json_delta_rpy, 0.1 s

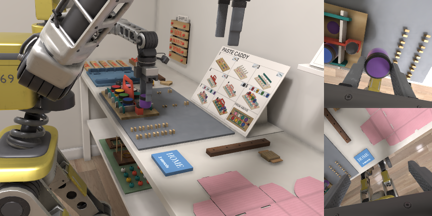R 420 -200 407, 0 0 -100, -19 -98 0, 110. L 325 222 119, 0 0 -100, 19 -98 0, 47. Base. Camera 131 -798 487, 23 90 -37, 97 -23 6

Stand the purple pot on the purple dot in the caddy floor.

{"left": {"position": {"x": 1.1, "y": 23.0, "z": 1.0}, "grip": 0.41}}
